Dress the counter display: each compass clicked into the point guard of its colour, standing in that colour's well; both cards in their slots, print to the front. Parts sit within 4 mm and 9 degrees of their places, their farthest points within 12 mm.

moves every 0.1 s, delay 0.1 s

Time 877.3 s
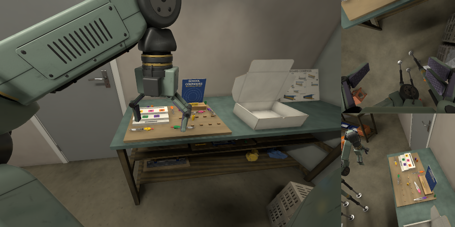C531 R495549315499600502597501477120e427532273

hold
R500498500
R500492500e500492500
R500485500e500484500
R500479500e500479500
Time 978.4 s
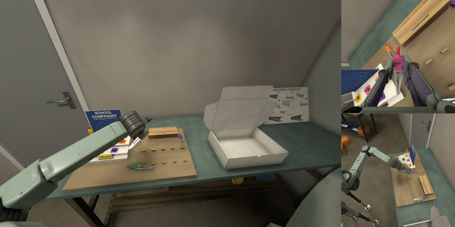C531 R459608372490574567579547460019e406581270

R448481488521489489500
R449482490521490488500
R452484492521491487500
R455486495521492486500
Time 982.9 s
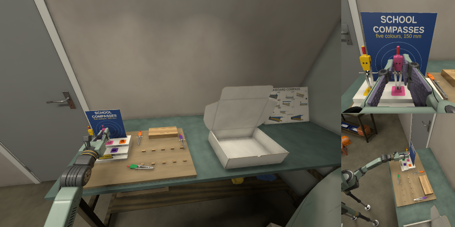C531 R411605371489503599599500511019e424645230

hold
hold
R500504501498500500500
R500505501
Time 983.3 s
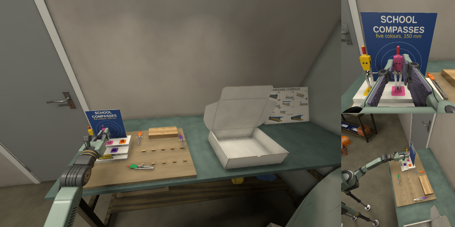C531 R411605371489503599599500511019e424645230

R500507501
R499508501
R499509502
R499511502
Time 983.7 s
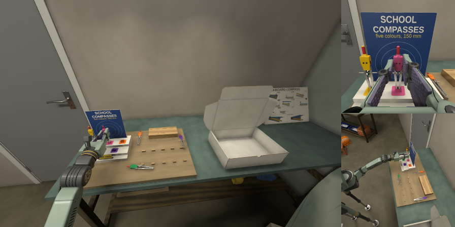C531 R411605371489503599599500511019e424645230

R500512502
R499514502
R499515503
R499516503
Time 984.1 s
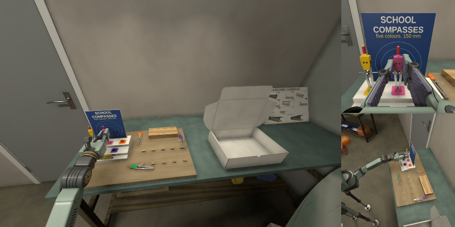C531 R411605371489501599599500511019e425646230

R499517503
R498518504
R498520504
R498521504
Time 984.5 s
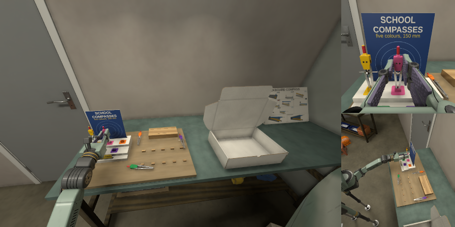C531 R411606371489500599599500511019e425647230

R499503502499500500500
hold
R499502502499500500500
hold
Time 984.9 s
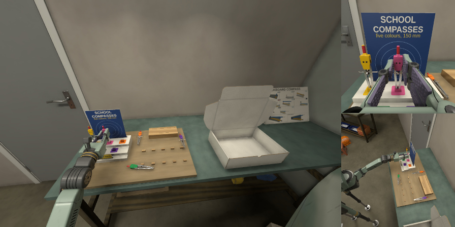C531 R411605370490500599599500510019e426647229

hold
hold
R500500500
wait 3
R500501500500500500510
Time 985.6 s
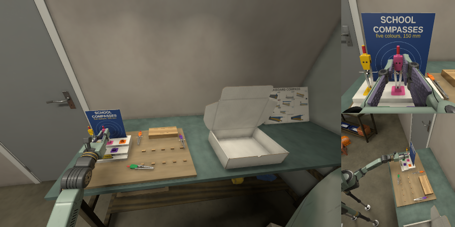C531 R411605370490500599599500510019e426647230

hold
hold
hold
hold
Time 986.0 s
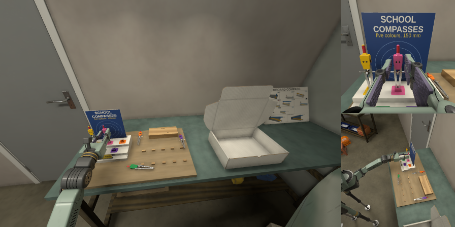C531 R411606370490500599599500510030e426647229

hold
hold
R500500495
R501499488
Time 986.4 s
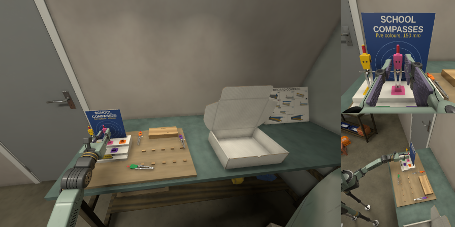C531 R411606370490500599599500510030e426647229

R502498482
R503497478
R508497479497500500500
R513497483492500499500
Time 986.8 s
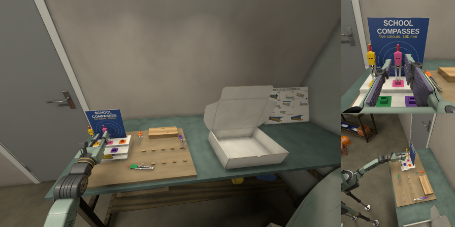C531 R412605362489500599599500511030e428648223

R522500493485500499500e482481502
R530503505479500498500
R537505516475500497500
R539506524474500498500
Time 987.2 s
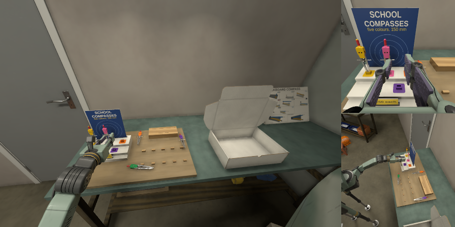C531 R423605361489525596599501511030e422641224

R539508531473499498500
R538508535473499498500
R536508539474499498500
R533509542474499498500
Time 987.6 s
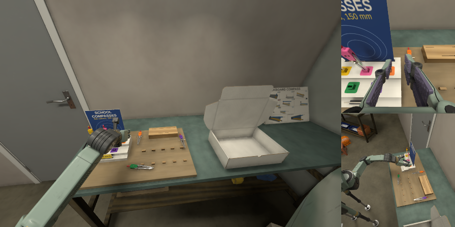C531 R440608375490561578599502511030e408617253

R526510541474500498500
R520510541474500498500
R513511539474499498500
R507511534475499498500
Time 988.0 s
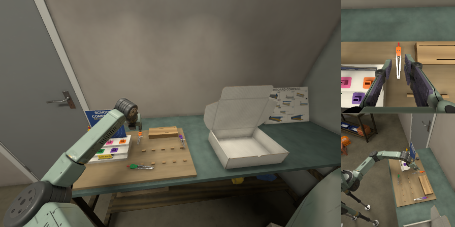C531 R450612393492587548599503511030e414596286

R501512528476500498500
R496513523477500498500
R492514517479499499500
R490515513481499499500
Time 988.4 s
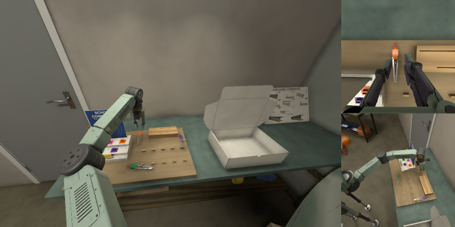C531 R451617404495599514599504511030e432584309

R491516508486500499500
R493516503492500500500
R495511501
hold
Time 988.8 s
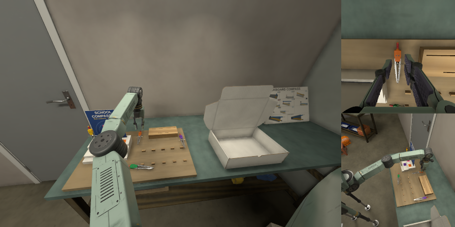C531 R448623407496600495599504510029e449579321

hold
R499501500
hold
hold
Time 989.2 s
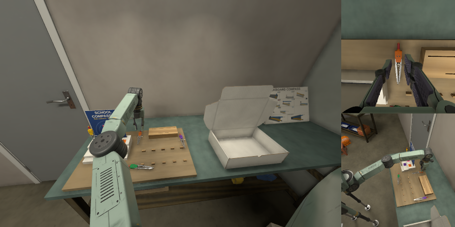C531 R448623407495600495599505510030e448580321

hold
R499500500
hold
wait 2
R500506500498500500500
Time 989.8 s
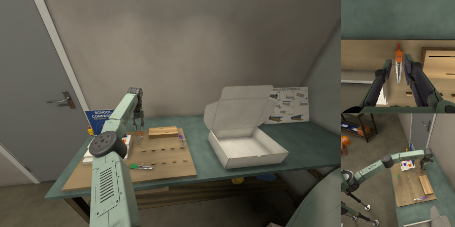C531 R448623407495600496599505510030e448580321

R500513500497500500500
R501520500497500500500
R500522500498500500500
R500518500
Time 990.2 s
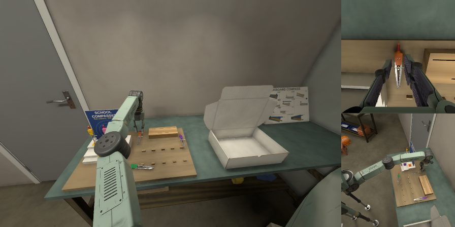C531 R448630407496600492599505510030e451582322

R500512500499500500500
R500506500
hold
hold
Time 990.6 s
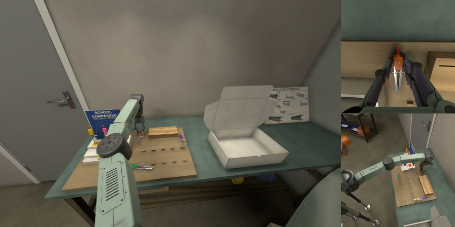C531 R448634407496599491599505510030e452585323

R500500500500500500471
hold
hold
hold
hold
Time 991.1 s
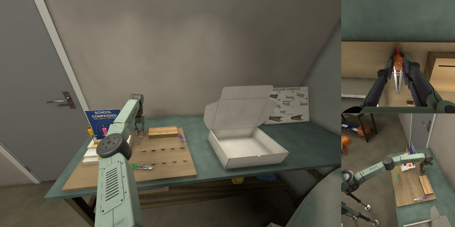C531 R448634407496599491599505510020e451585323

hold
hold
hold
hold
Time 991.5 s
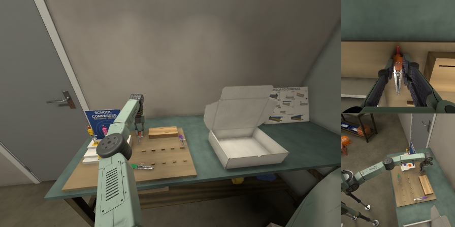C531 R448634407496599491599505510020e451585323

hold
hold
R500494500
R501487500501500500500
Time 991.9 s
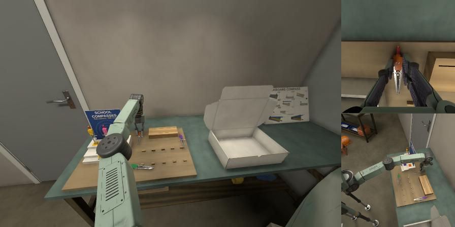C531 R448634407496599491599505510019e451585323

R505478499507500500500
R509473497513500501500
R512473492518500501500
R513475490521501501500
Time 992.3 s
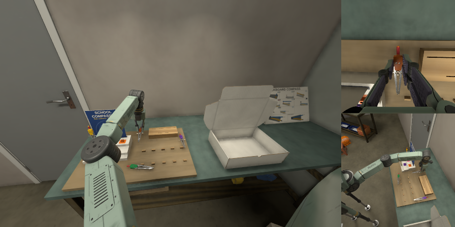C531 R450624406494600505599506511019e443583318

R512475486523501501500e458513463
R511471480526501501500
R507470475527501501500
R502469471527501501500
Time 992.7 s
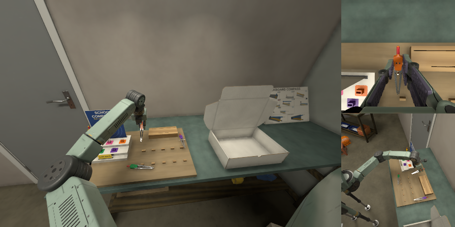C531 R455612399492591541599504511019e424587301

R495470469528501502500
R487473467528501502500
R480477467527501502500e480538439
R474479469528501502500
